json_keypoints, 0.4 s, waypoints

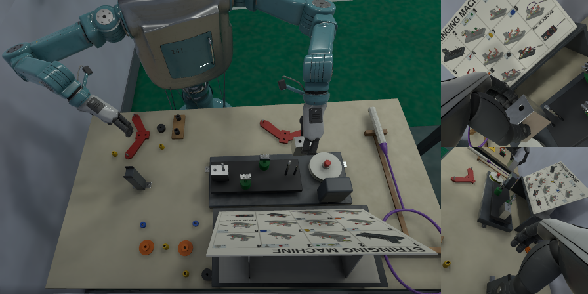R 427 -300 264, 0 0 -100, 74 68 0, 70, tips 15 4 125, 24 89 125, 7 89 125. L 674 235 256, 0 0 -100, -97 26 0, 30, tips 15 -25 124, 23 -70 125, 6 -70 125. Base. Camera 990 -58 972, -47 6 -88, 29 95 -9
{"right": {"points": [427.0, -300.3, 384.5, 394.2, -330.4, 264.3, 460.6, -269.5, 264.7], "thumb": [14.8, 4.2, 124.6], "index": [23.6, 89.1, 125.4], "middle": [6.8, 89.4, 125.5]}, "left": {"points": [674.8, 234.6, 376.3, 650.1, 241.0, 256.4, 698.7, 228.1, 256.2], "thumb": [15.1, -25.0, 124.2], "index": [23.4, -70.2, 125.1], "middle": [6.5, -70.2, 125.3]}, "base": [0.0, 0.0, 0.000]}

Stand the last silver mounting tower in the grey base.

{"right": {"points": [426.5, -300.4, 384.6, 394.0, -330.3, 264.4, 460.0, -269.7, 264.9], "thumb": [14.9, 4.3, 124.6], "index": [23.9, 89.3, 125.3], "middle": [6.7, 89.6, 125.5]}, "left": {"points": [693.3, 207.2, 374.9, 676.4, 212.7, 254.9, 710.0, 201.6, 254.9], "thumb": [17.2, -49.7, 116.3], "index": [22.1, -58.4, 122.1], "middle": [5.8, -58.9, 121.3]}, "base": [0.0, 0.7, 0.000]}
